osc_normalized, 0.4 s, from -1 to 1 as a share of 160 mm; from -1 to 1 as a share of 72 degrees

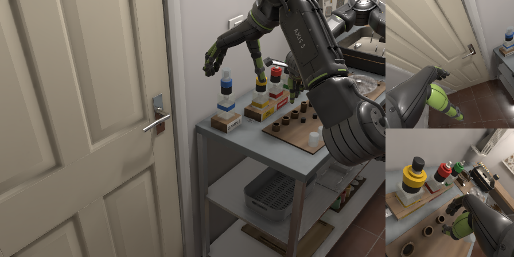R 484 -208 106, 0 -1 -100, 16 -99 1, 30, tips 15 25 124, 24 69 125, 7 70 125, -10 40 66, -22 39 60. L 462 339 442, 0 0 -100, -100 0 0, 96, tips 15 12 123, 21 -106 124, 4 -106 125, -13 -107 122, -28 -104 102. Base. Camera 117 1093 831, 45 -71 -54, -86 -51 -4

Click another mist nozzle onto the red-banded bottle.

[-0.254, -0.013, -0.302, 0.002, 0.000, -0.081, 0.38, 0.000, 0.000, 0.000, 0.000, 0.000, 0.000, 0.000, 0.000, 0.000, 0.000, 0.000, 0.000, 0.000, 0.000, 0.000, -0.002, 0.001, 0.001, 0.000, 0.000, 0.000, -1.00, 0.000, 0.000, 0.000, 0.000, 0.000, 0.000, 0.000, 0.000, 0.000, 0.000, 0.000, 0.000, 0.000, 0.000, 0.000, 0.000, 0.000, 0.000]
